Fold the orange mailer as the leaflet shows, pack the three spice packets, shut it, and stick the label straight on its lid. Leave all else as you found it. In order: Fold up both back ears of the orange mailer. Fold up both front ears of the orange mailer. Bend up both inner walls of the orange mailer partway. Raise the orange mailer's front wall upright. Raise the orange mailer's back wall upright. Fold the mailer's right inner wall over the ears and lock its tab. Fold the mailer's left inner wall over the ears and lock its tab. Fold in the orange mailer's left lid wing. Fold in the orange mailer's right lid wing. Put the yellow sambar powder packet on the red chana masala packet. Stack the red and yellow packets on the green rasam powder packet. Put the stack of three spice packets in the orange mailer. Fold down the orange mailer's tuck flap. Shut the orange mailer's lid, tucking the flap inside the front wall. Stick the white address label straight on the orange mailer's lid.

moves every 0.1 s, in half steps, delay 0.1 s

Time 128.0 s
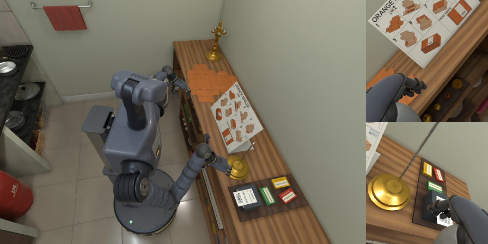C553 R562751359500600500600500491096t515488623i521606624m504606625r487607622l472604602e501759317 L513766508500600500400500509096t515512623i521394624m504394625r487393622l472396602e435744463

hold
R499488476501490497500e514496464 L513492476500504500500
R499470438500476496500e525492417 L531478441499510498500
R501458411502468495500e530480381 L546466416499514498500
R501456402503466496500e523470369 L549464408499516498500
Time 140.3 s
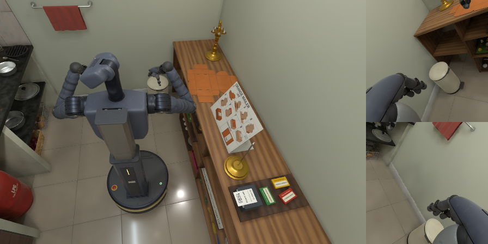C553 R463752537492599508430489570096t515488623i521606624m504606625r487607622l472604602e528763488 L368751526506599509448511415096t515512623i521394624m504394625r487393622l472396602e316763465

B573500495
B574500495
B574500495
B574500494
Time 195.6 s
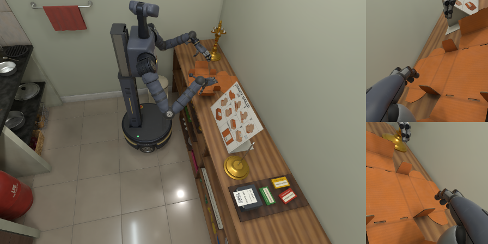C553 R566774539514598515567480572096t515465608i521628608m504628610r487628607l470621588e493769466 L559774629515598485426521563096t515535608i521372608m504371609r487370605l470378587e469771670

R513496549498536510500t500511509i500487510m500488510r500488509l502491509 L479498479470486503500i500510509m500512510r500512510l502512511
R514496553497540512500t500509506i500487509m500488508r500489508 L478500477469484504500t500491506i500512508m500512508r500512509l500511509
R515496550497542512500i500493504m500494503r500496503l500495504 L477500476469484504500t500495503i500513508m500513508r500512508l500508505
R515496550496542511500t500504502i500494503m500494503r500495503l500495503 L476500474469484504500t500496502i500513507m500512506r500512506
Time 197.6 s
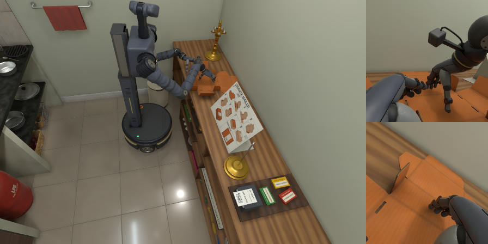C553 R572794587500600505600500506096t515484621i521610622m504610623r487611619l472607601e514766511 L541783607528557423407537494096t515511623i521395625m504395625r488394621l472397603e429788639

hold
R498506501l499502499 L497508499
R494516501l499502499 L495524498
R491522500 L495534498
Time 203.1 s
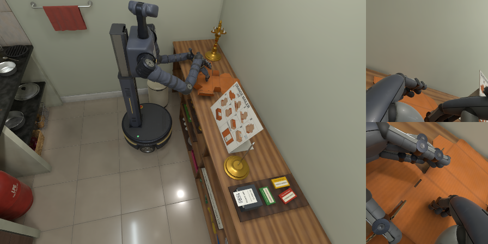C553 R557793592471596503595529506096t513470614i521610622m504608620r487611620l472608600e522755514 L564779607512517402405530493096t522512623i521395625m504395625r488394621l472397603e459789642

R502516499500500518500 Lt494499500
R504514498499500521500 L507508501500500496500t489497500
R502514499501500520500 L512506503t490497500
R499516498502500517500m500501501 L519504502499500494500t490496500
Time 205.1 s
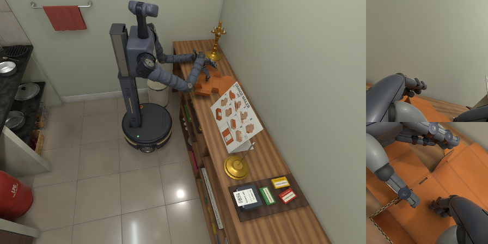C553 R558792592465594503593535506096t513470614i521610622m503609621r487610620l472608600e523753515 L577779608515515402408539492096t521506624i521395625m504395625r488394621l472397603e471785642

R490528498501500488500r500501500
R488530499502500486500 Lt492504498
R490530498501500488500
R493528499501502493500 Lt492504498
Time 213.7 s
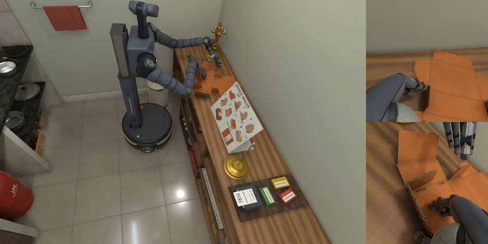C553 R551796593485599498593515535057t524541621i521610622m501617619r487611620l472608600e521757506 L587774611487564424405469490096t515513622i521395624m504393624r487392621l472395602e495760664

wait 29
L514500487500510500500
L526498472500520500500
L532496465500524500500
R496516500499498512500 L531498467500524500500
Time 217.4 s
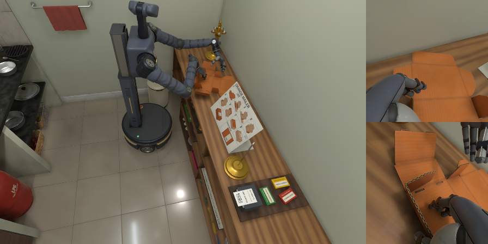C553 R551795594482598500594518528056t524541621i521610622m503615619r487611620l472608600e521757509 L595773601467563430406469517096t515513622i521395624m504393624r487392621l472395602e512750650

R512514501496522520500 L514534489
R513514500496524520500 L507540497
R513514500496524520500m498499502 L503544501
R514514498495526518500m497501501 L503544501
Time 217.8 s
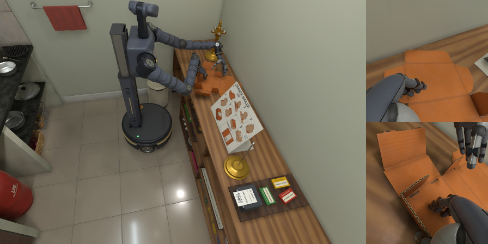C553 R553794596475597504596524513055t524540622i521610622m506611620r488611620l472608600e521756514 L597780599463564432407469521096t515513622i521395624m504393624r487392621l472395602e513751646

R516514497497526517500m497503501 L504538500
R513516496497524517500r499499500 L504530500
R509516496496516515500t501502499m497505500 L504518498
R505518493497508512500
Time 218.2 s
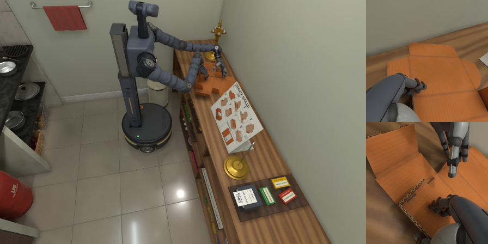C553 R556793597471595507595530498055t523540622i521610622m507610620r488611619l472608600e521755519 L597787599464564432407469521096t515513622i521395624m504393624r488392621l472395602e513752644

hold
R502518490
hold
hold
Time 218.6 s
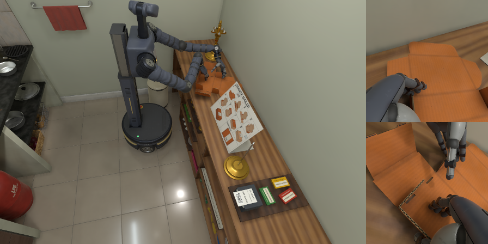C553 R556793597470595507595530496055t524540621i521610622m506611620r487611619l472608600e521755519 L597787598464564432407470521096t515513622i521395624m504393624r488391621l472395602e513752644

Rm498503501
Rm499502501
Lr499502500
hold
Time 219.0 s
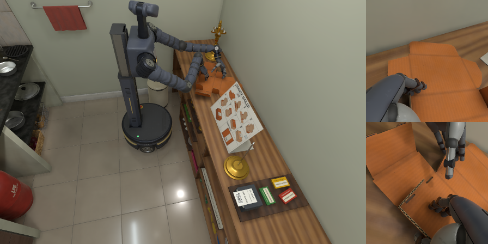C553 R556793596470595507595530496055t524540621i521610622m505612619r488611619l472608600e521755519 L597787598464564432407470521096t515513622i521395624m504393624r488391621l472395602e513752644

Lr499503500
hold
Lr500503501
hold
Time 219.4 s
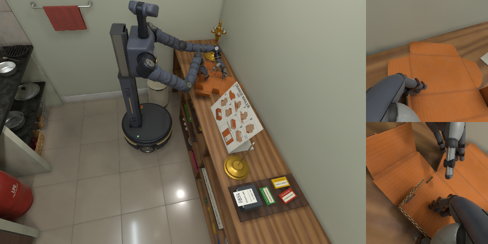C553 R556793596470595507595530496055t524540621i521610622m506612619r488611619l472608600e521755519 L597787598464564432407470521096t515513622i521395624m504393624r487391620l472395602e513752644

hold
hold
Lr500503501
hold
Lr500504502
Lr499504502
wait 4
L503504501501500502500
hold
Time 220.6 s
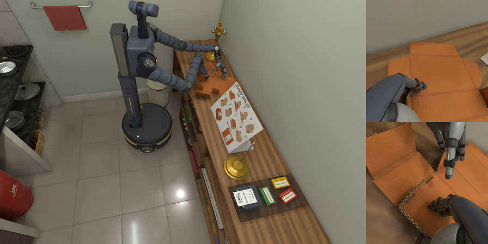C553 R556793596470595507595530496055t524540621i521610622m505612619r488611619l472608600e521755519 L597787599464564432407470521096t515513622i521395624m504393624r487392621l472395602e513752644

Lr500504501
hold
hold
Lr499504500
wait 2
Lr499503501
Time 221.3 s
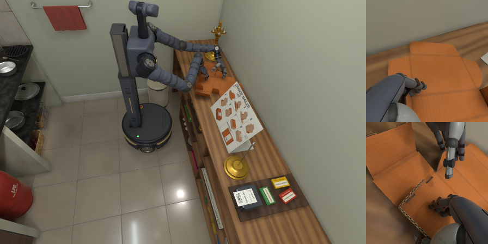C553 R556793596470595507595530496055t524540621i521610622m506612619r488611619l472608600e521755519 L597787599463564432407469521096t515513622i521395624m504393624r488393621l472395602e513752644

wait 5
Lr499503502
Rt498498503
Rt499508500
hold
Rt501511497
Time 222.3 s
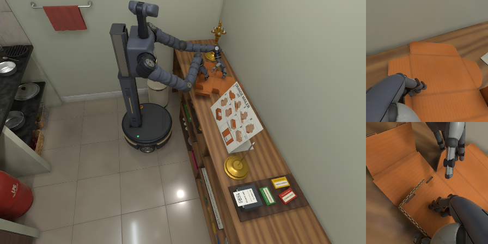C553 R556793596470595507595530496053t523542623i521610622m506612619r487611619l472608600e521755519 L597787599463564432407469521096t515513622i521395624m504393624r487392622l472395602e513752644

Rt501505498
Rt501503499
Lr500504500
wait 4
L502502499
hold
hold
hold
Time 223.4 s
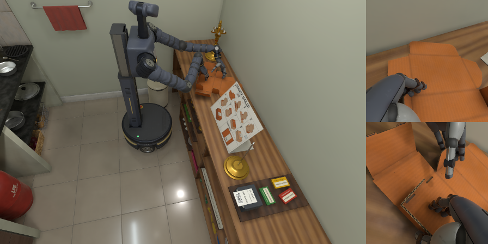C553 R556793596470595507595530496052t523544623i521610622m506612619r487611619l472608600e521755519 L597787598463564432407469521096t515513622i521395624m504393624r487392621l472395602e513752644

Lr499503502
hold
hold
Lr499503501
hold
hold
hold
Lr500502500
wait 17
Lr499502501
hold
hold
Lr500503501
hold
hold
hold
hold
hold
hold
hold
hold
hold
hold
hold
hold
hold
hold
hold
hold
Lr499502500
hold
hold
hold
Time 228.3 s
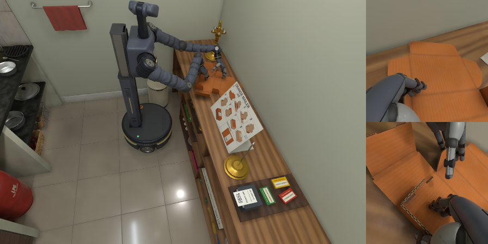C553 R556793596470595507595530496052t523544623i521610622m506612619r487611619l472608600e521755519 L597787598463564432407469521096t515513622i521395624m504393624r487392621l472395602e513752644

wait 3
Lr500502501
hold
hold
L510504497
L514504493
L513504489500504500500
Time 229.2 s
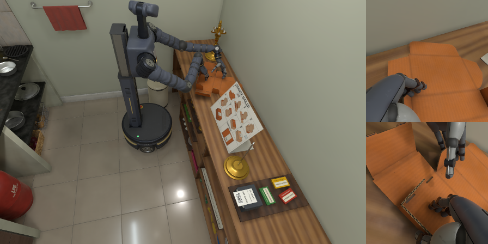C553 R556793596470595507595530496052t524544623i521610622m506612619r487611619l472608600e521755519 L598787598463564432407469521096t515513622i521395624m504393624r487394622l472395602e515750643

L508506489500506500500r500499500
hold
hold
hold
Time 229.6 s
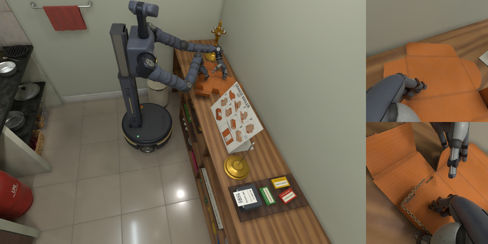C553 R556793596470595507595530496052t524544623i521610622m506612619r487611619l472608600e521755519 L599788596462564433408469524096t515513622i521395624m504393624r487393622l472395602e516749641

hold
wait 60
L511500523
L516498548
L519496558
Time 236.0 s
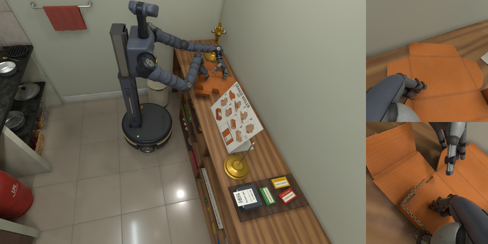C553 R556793596470595507595530496052t524544623i521610622m506612619r487611619l472608600e521755519 L601787601462564433408469524096t515513622i521395624m504393624r487393622l472395602e518746641

L513498556
L495498545
L474500534
L461502512
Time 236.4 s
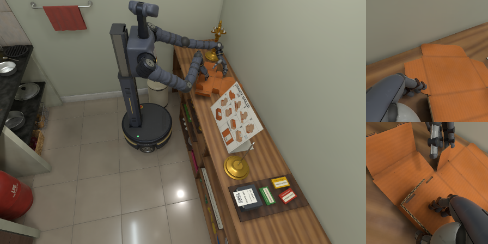C553 R556793596470595507595530496052t524544623i521610622m506612619r487611619l472608600e521755519 L598786612462564433408469523096t515513622i521395624m504393624r487393622l472395602e517745646

L461502488
L473502471
L486502467
L495502467
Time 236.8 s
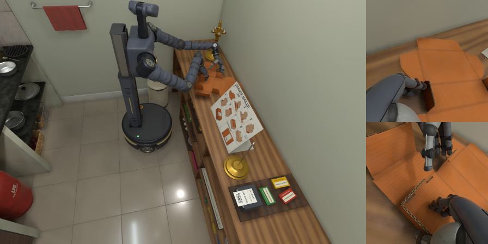C553 R556793596470595507595530496052t524544623i521610622m506612619r487611619l472608600e521755519 L592786606462564433408469523096t515513622i521394624m504393624r487393622l472395602e510754650

L495504471
L497502479
L500502487
Li501498499
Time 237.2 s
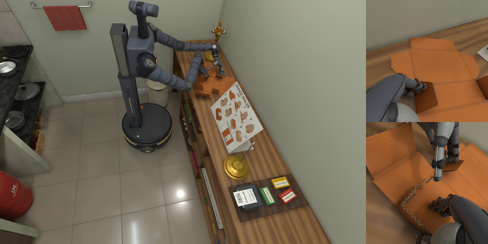C553 R556793596470595506595530496052t524544623i521610622m505612619r487611619l472608600e521755519 L591786602462564433408469524096t515513622i521395624m504393624r487393622l472395602e509755649

hold
hold
L504504505i500496498
L511504528
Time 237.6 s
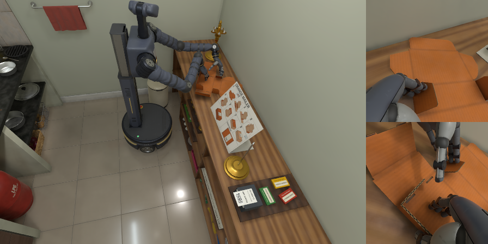C553 R556793596470595507595530496052t524544623i521610622m506612619r487611619l472608600e521755519 L592786602462564433408469524096t515513622i521396625m504393624r487393622l472395602e509755649

L523502547i500496498
L544502532i500497499
L555506500
L539508466
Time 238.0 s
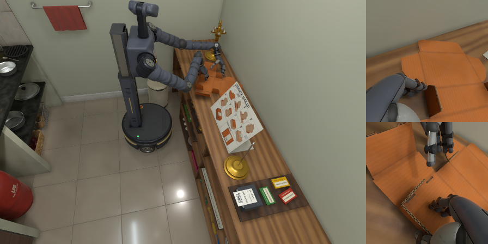C553 R556793596470595506595530496052t524544623i521610622m505612619r487611619l472608600e521755519 L599786608462563433408469524096t515513622i521395624m504393624r487393622l472395602e517746644

L516508446
L499508447
L491506458500500500500
L492506475
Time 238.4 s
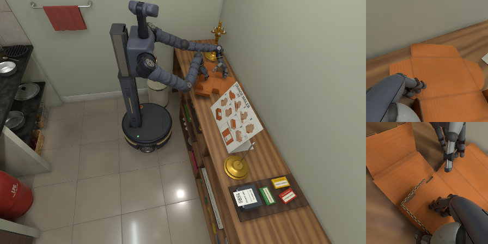C553 R556793596470595506595530496052t524544623i521610622m506612619r487611619l472608600e521755519 L600787598461564433408469524096t515513622i521393624m504393624r487393622l472395602e517748640

hold
hold
hold
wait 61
L494504501e492508515
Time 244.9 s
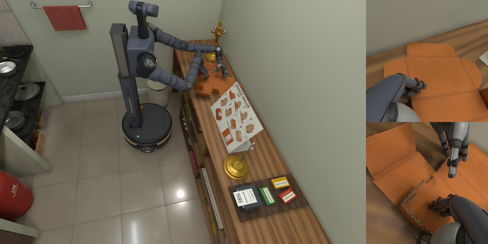C553 R556793596470595506595530496052t524544623i521610622m506612619r487611619l472608600e521755519 L599788597461564433408469524096t515513622i521393624m504393624r487393622l472395602e516749640

L485506501
L482506504
L487500504
R502518495 L493494503496498500500
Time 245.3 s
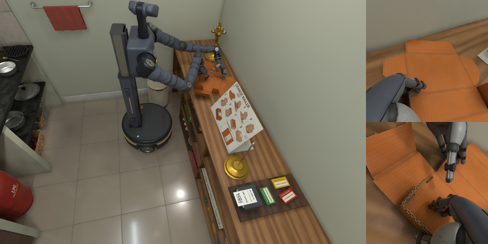C553 R556793596470595506595530496052t524544623i521610622m506612619r487611619l472608600e521755519 L596788597462564433408470524096t515513622i521393624m504393624r488390621l472395602e513752644

R504518494 L495492504491498500500
R505518493 L495492507488496499500
R507518492 L495492507487496500500r500505501
R510518493 L490490507478494500500
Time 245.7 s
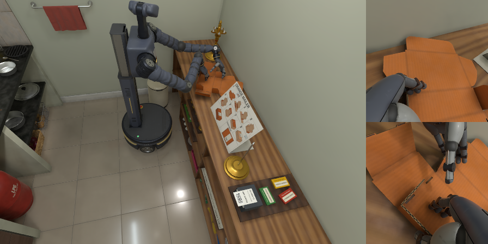C553 R557793596470595507595531496051t524543623i521610622m506610620r487609620l472608600e522755519 L594785598464559428407473524096t515513622i521393624m504393624r488388620l472395602e510755646

R512518492 L486484511470492497500r500508502
R509518491 L481482516467492496500
R507518492 L478482515467494496500r500509503
L486490511479496499500r499510503
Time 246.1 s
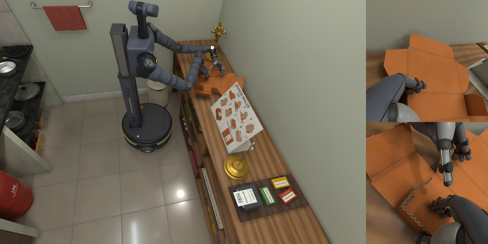C553 R557793596469595506595531496052t524542623i521610622m506607621r488606620l472608600e522754519 L590780600470540414405483526096t515513622i521393624m504393624r488388619l472395602e503762649

Lr499511504
L499504503499498503500
Lr499511504
hold
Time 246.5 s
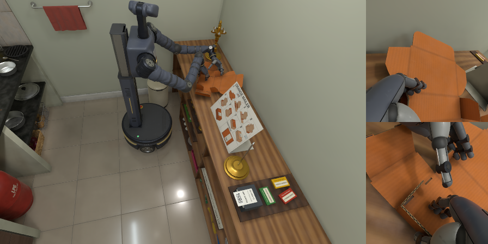C553 R557793596469595507595531496052t524542623i521610622m506607621r488606620l472608600e522754519 L590779600470539413405484525096t515513622i521393624m504393624r488391620l472395602e502763649

hold
Lr498510503
L499508503499498503500
L492504506492498502500
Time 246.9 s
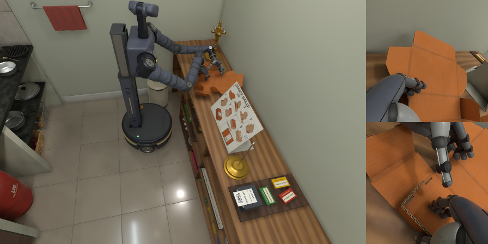C553 R557793596469595507595531496052t524542623i521610622m506607621r488606621l472608600e522754519 L590779600471539413404485525096t515513622i521393624m504393624r488392621l472395602e502764649

L483502510486498502500
L481500511485498501500r497510503
L482502509487498500500
L474504510485498501500
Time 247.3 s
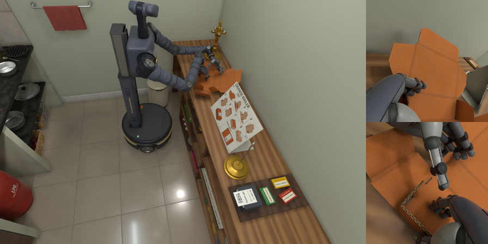C553 R557793596469595506595531496052t524542623i521610622m506607621r488606620l472608600e522754519 L586777602472530409404490526096t515513622i521393624m504393624r488393621l472395602e497767650

L466504512483498502500
L459510515487498500500r497508502
L457516512490498498500
L462520509496500495500r496506502
